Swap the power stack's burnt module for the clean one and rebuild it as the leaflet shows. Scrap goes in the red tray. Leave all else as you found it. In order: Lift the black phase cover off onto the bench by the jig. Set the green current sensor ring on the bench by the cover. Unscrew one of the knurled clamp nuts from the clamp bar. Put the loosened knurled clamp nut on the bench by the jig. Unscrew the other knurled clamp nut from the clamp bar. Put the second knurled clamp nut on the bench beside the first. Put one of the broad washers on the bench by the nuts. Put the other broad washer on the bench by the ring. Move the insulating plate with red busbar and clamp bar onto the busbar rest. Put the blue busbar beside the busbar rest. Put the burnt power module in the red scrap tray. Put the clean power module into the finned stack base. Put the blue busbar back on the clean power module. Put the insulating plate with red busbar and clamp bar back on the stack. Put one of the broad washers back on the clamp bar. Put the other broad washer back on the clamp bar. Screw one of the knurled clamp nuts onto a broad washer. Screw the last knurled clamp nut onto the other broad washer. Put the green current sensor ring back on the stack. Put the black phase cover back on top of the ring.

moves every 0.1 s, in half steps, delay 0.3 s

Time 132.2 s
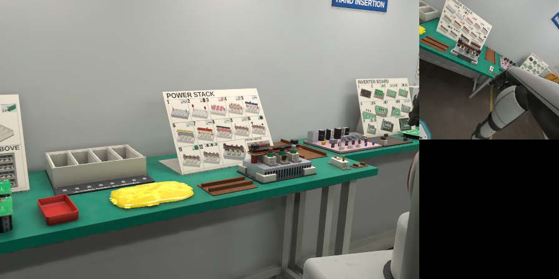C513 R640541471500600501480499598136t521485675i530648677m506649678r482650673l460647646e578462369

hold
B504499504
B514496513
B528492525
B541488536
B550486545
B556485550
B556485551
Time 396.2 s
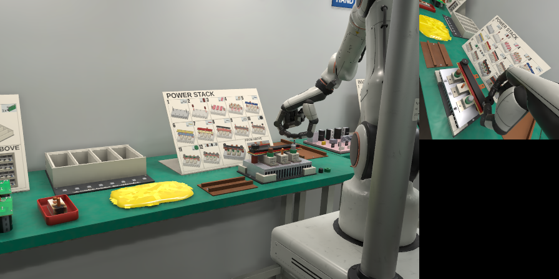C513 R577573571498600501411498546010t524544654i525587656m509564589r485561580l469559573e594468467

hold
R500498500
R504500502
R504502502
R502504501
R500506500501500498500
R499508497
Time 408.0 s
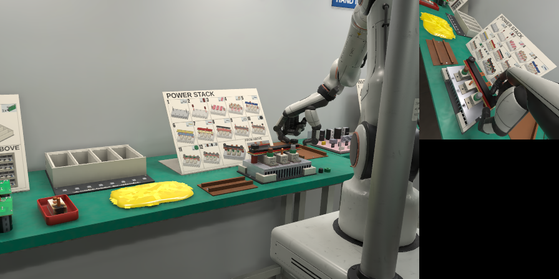C513 R579577566498600502411498546025t525535654i523600657m509562605r486557594l470555585e595467464

R534500518
R502500520i500495498
R446498537i501494498
R425498530i500498499
R459498501i500501500
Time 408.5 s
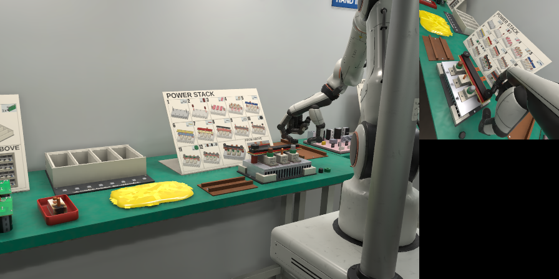C513 R584577572499600501411498546029t523533654i523604657m509562605r486557594l470555585e597470470

R490496477i500501501
R489496468t502502500i500501501
R480498470t504503500
R468498478
R467498487t505506499
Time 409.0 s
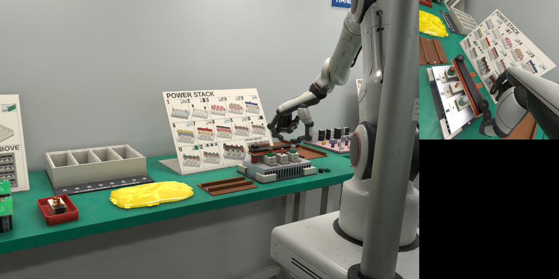C513 R574577576499600501411499546028t520531655i524600656m509562605r486557594l470555585e594470472

Rt503508498
R493498501t500508498
Rt499507498
Rt497505498
Rt496505498
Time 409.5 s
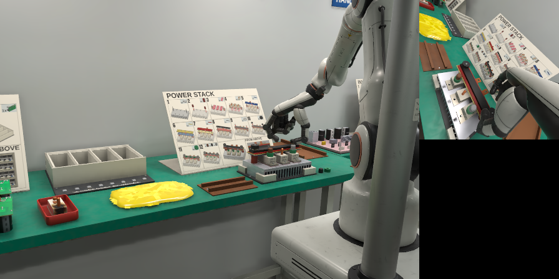C513 R569577571499600501411498546029t527530656i524600656m509562605r486557594l470555585e592468468

R525498486t496504498
R569498463t495504498
R577498464t496500499
R542500493t499497501
R511500522t501496502
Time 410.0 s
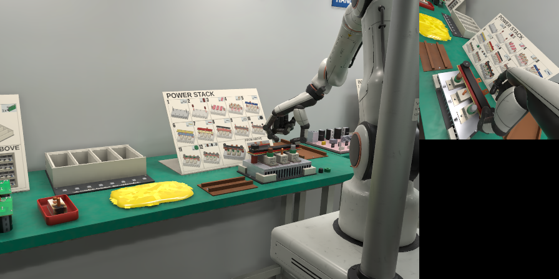C513 R571578570499600501411498546023t526537654i524600656m509562605r486557594l470555585e593468467

R512502533
R523500529
R534500518t500499500i499496499
R506500522i500495499
R448500537i500494499
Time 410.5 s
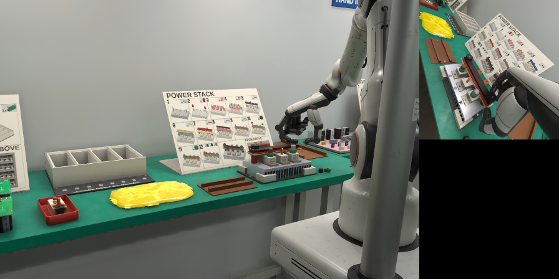C513 R581577570498600501411498546027t523534654i524603657m509562605r486557594l470555585e596468468

R429498532i500498499
R461496499i500501500
R491496475
R492496462
R479498466t503502500
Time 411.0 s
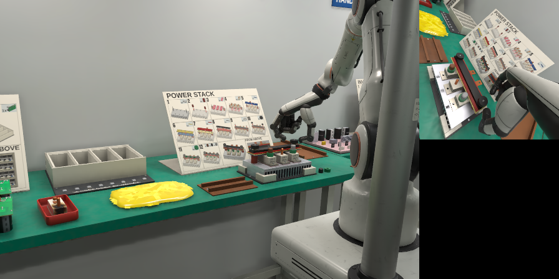C513 R575578578499600500411499546026t523533654i524598656m509562605r486557594l470555585e595472474

R467498476
R492498471t504504499
R551498460
R573500469t500502499
R539500499t499500500
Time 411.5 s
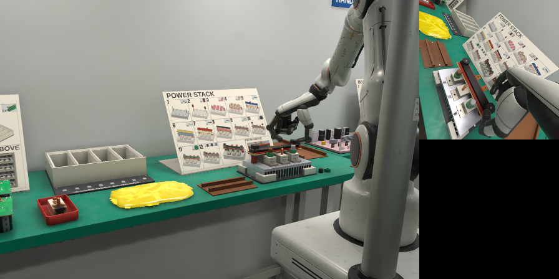C513 R572578571499600501411498546030t523530656i524600656m509562605r486557594l470555585e593468468

R510500523t499499500
R512500533
R524500531i499498500
R535500521
R507500525i499495499
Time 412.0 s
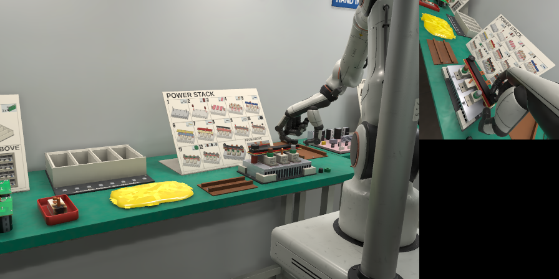C513 R580578567498600501411498545027t524534654i524602656m509562605r486557594l470555585e595468467

R447500539i500494498
R429498532i500497499
R459498501i500501500
R491496475
R489496463
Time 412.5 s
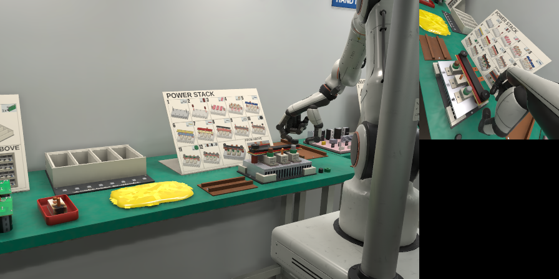C513 R580578576498600501411498546026t524533654i523599656m509562605r486557594l470555585e596471473

R477498465t503503500
R466498473t504503500
R491498468t505504499
R546500456t506506498
R567500469t502503499
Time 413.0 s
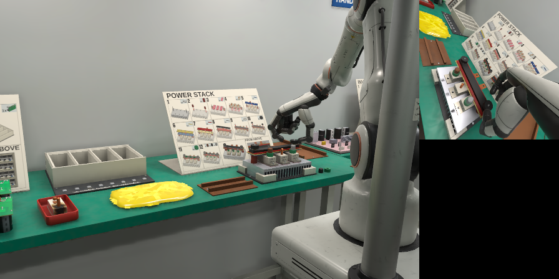C513 R574578573499600502411498546029t520530655i523600656m509562605r486557594l470555585e594469470

R539498499t499500500
R513500522t498499500
R512500533
R522500531i499498500
R534498522i499497500
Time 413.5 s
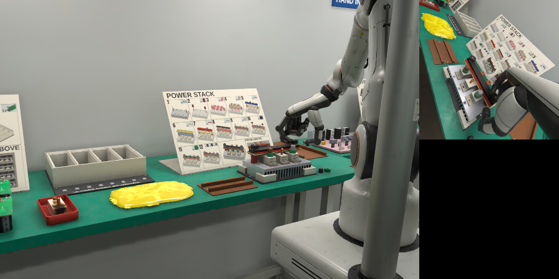C513 R580578566498600502411497546026t525534654i524602657m509562605r486557594l470555585e595467465

R512500507i500495499
R471500497i501493498
R452498491500500500500
R469498492i500497499
R493498497i500501500
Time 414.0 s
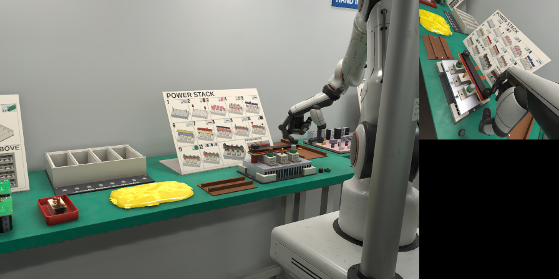C513 R584578573498600501411498546028t523533654i523603657m509562605r486557594l470555585e597470471

Ri500502501
hold
Rt501506500i500496500
hold
Rt501505500i501495500
Rt500503500i500495500
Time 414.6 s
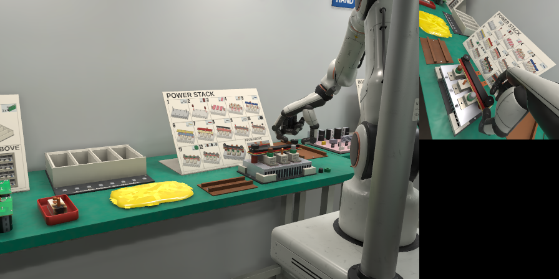C513 R578578572498600501411498546026t523533654i524599656m509562605r486557594l470555585e595469470

hold
Rt500502500i500495500
Rt500502500i500495500
Rt500502500i501495500
Rt500503500i500499500
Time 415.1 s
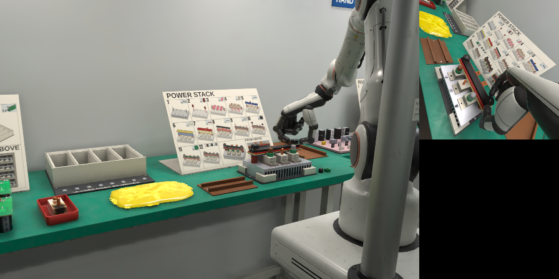C513 R578578572498600501411498546015t524540654i524592656m509562605r486557594l470555585e595469470

Rt500503500
Rt500499500i500499499
Rt500502499i501495498m500500499r500500499l500500499
Rt501506497i502491496m500500496r500500496l501500496
Rt501510496i502489495m500499495l501501496
Rm500500495r500500496l501501496
Ri502490496m500500495r500500496l501501496
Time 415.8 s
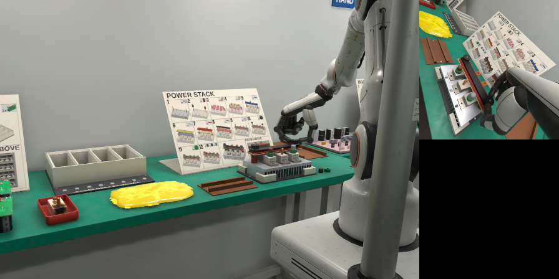C513 R577578572498600501411498546010t524544654i525588656m509561605r486557593l469555584e595469470

Rm500500496r500501496
Rm500500496r500501496l500501497
Rm500500496r500501496l500501497
R501498498500508500500m500500496r500501496l500501497
R501498498500522500500m500501496r500501496l500501497
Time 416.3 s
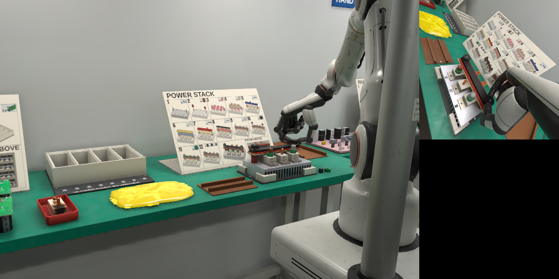C513 R577578572498600501411498546008t525545654i526587656m509561596r486557586l470557577e595469470

R502496496501532498500
R502496496503538499500i501490496m500502498r499502498l500501498
R501498498503538499500
R501498498503536499500
R503496499503536499500
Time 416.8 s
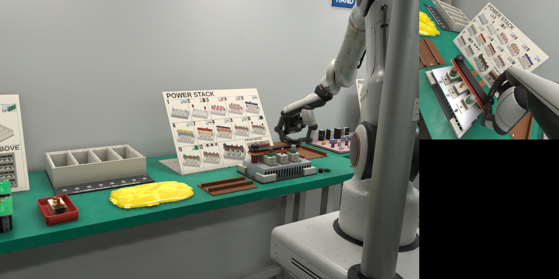C513 R578578572499600500421499561008t523545654i526586656m509562590r486559581l469559573e594467466

R503496497501538498500t505510497m500501499r500501499
R503498497501538498500
R502498496503538499500
R502498496503530499500
R503498497501522498500
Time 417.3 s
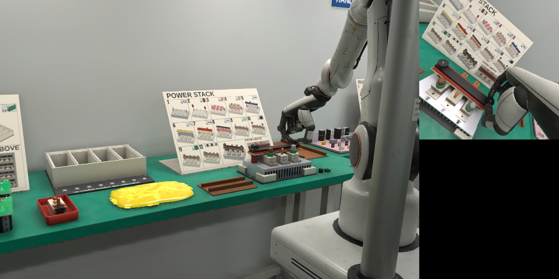C513 R578578572499600501447499585009t522545654i526586656m509564589r486560580l469559572e591464458

R503498499500516500500
R501498498500498500500
hold
hold
hold
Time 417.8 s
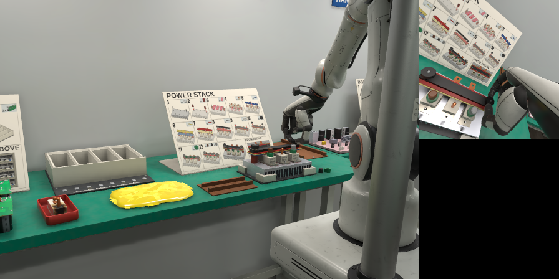C513 R578578572499600501466498594009t522545654i526586656m509565589r486561579l469559572e589462453

hold
Rt505507497i501493497
R501496498t501502499i500498499
Rt500499500i500501500
Rt500499500i500501500
Rt500498500i500501500
Rt501498500i500502500
Rt500496500i499505500m500499503r500499502l500499502
Rt502497500i499505499m500499508r500496505
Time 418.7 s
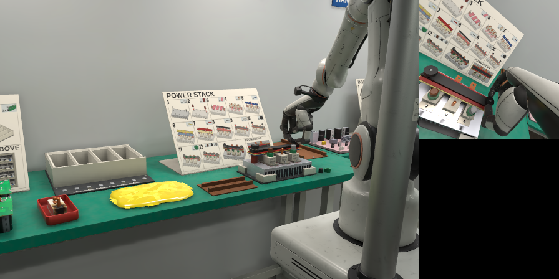C513 R578578572499600501463498593012t522543654i526588657m509565589r486561579l469559572e590463453

Rt502499500m500499508r500498508l500499506
R501494498t502504500i499498499m499498513r500498512l502497511
R501482498t501508499i500494499m500499507r500500507l502498508
R503470499t501503501i500498501m500500506r500500505l501499506
R510464497500502500500t500501500i500499500m500500501r500500501l500500501
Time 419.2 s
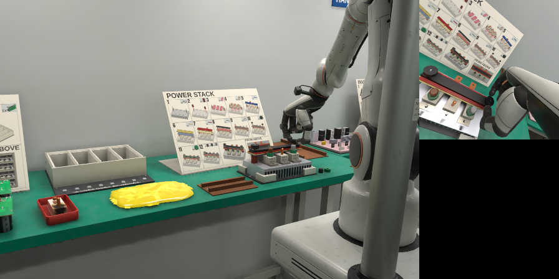C513 R578578572499600501463499593017t524539654i525593656m509563597r486558586l469558577e589463453

R529466492502508501500t500497501i500500501m500500502r500500501l500500501
R558478485502516501500t500499499i500498499
R582492479502522501500t501504498i501494498m500500497r500500497l501500497
R589502478502524501500t500501500i500500501m500500501r500500501l501500500
R586514479500524500500t500499501i500502501m500500501r500500501l500500501
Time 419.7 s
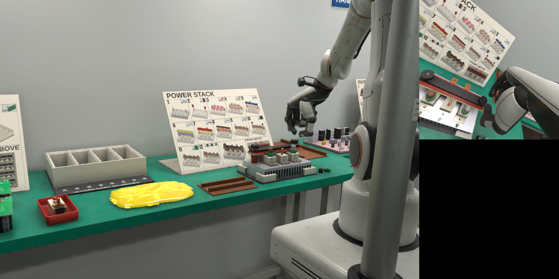C513 R582570571499600502467497594011t524543654i525590656m509562605r486557593l470556584e590461449

R575542481501520498500
R554568485501514498500
R532586489501510498500
R516586493
R506568496
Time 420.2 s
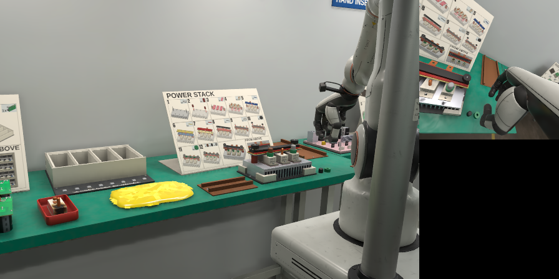C513 R604576565498600504487495599011t524544654i525590656m509562605r486557594l470556584e592461444

R502542496
R499518497
hold
hold
hold
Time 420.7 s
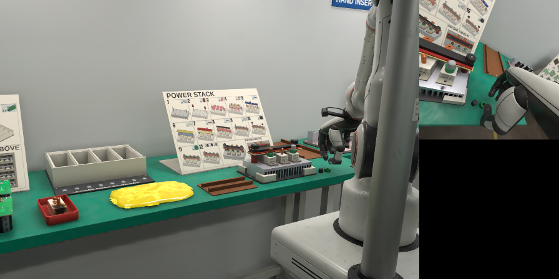C513 R608593564499600504490496599011t524543654i525590656m509562605r486557594l469556584e595463454

hold
R500512500498500499500
R500524500
R500526500
R501522498
R501512498
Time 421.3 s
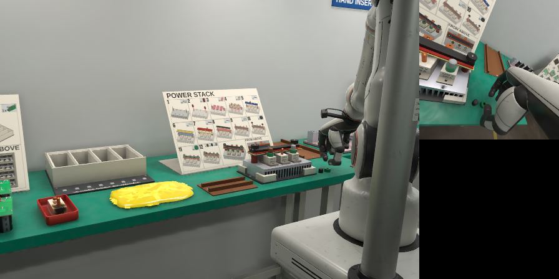C513 R608594565499600504490496599011t524543654i525590656m509562605r486557594l469556584e595464455

hold
hold
hold
Rt500503500i500497500
Rt500506500i500495500
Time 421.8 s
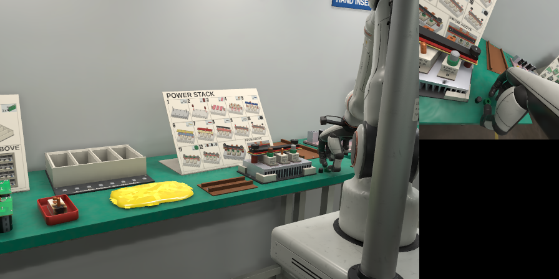C513 R608599565499600504490496599011t524543654i525590656m509562605r486557594l469556584e596465459

Rt500505500i500495500
Rt500503500i501495500
Rt500502500i501495500
Rt500498500i500498500
Rt500500499i500498499m500500499r500500499l501500499
Rt500503498i500497498m500500496r500500496l501500496
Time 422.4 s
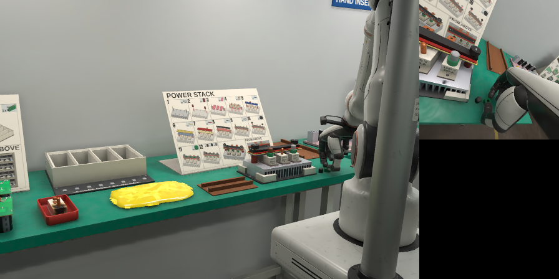C513 R608599565499600504490496599003t525549655i525584657m509561605r486557594l469556584e596465459

Rt501505498i501495498m500500495
Rm500500495r500500496l501501496
Rm500500495r500500496l501501496
Rm500500496r500500496
Rm500500496r500501496l500501497
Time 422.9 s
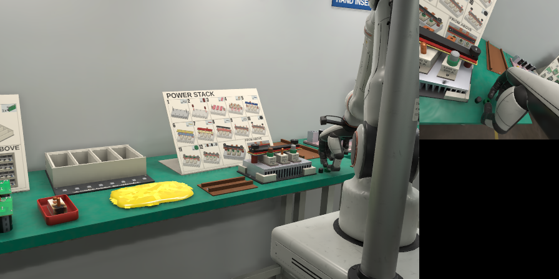C513 R608599565499600504490496599003t525548654i525583657m509562601r486557590l470556581e596465459

Rm500500496r500501496l500501497
Rm500500496r500501496l500501497
R498500499t500505498m500501496r499501497l500501497
hold
Rm500502498r499502498l500501498
